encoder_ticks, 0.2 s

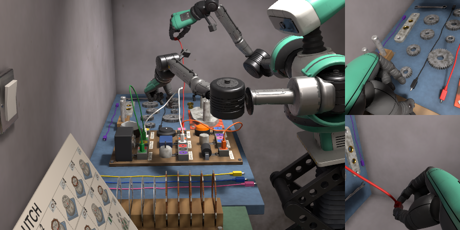R joints 53 68 5 111 47 -97 -29, 494 -511 297, 23 -68 -69, 95 32 0, 0, tips 15 36 124, 16 59 125, 6 45 63, -10 43 56, -22 42 51. L joints 98 8 -79 74 89 -57 27, 534 -188 111, -26 -27 -93, -71 70 0, 16, tips 15 -25 124, 15 -69 125, 6 -43 74, -10 -40 66, -21 -39 59. Torso joints 191. Base. Camera 495 1531 591, 1 -96 -29, -100 0 -2
2650,2823,2106,3309,2588,947,1714,0,15,36,124,16,59,125,6,45,63,-10,43,56,-22,42,51,3164,2134,1143,2885,3058,1402,2358,16,15,-25,124,15,-69,125,6,-43,74,-10,-40,66,-21,-39,59,191,0,0,2048

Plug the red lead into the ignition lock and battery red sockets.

2833,2788,2002,3289,2668,900,1668,0,16,47,121,18,48,121,6,45,63,-10,43,56,-22,42,52,3153,2134,1139,2886,3050,1411,2356,16,16,-24,124,15,-68,125,6,-44,74,-10,-40,66,-21,-39,59,191,0,0,2048
